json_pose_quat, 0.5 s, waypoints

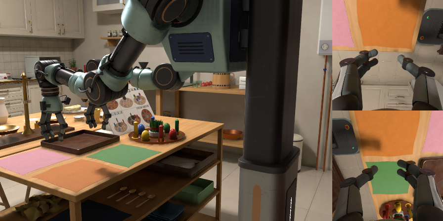R 619 -108 934, 0 4 -100, 100 1 0, 43, tips 0 -31 145, 12 29 146, -12 29 147. L 620 106 935, 0 -4 -100, -100 0 0, 44, tips 0 31 146, 12 -30 146, -12 -30 146. Base. Camera -322 814 1226, 54 -82 -18, -84 -55 0
{"right": {"position": [0.619, -0.108, 0.934], "rotation": [0.013, -0.705, -0.709, -0.013], "gripper": 0.043, "thumb": [0.000, -0.031, 0.145], "index": [0.012, 0.029, 0.146], "middle": [-0.012, 0.029, 0.147]}, "left": {"position": [0.620, 0.106, 0.935], "rotation": [0.014, 0.707, -0.707, 0.014], "gripper": 0.044, "thumb": [0.000, 0.031, 0.146], "index": [0.012, -0.030, 0.146], "middle": [-0.012, -0.030, 0.146]}, "base": [0.000, 0.000, 0.000]}

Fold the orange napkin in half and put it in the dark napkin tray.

{"right": {"position": [0.619, -0.108, 0.833], "thumb": [0.000, -0.030, 0.145], "index": [0.012, 0.028, 0.146]}, "left": {"position": [0.619, 0.106, 0.833], "gripper": 0.043, "index": [0.012, -0.029, 0.146], "middle": [-0.012, -0.029, 0.146]}}
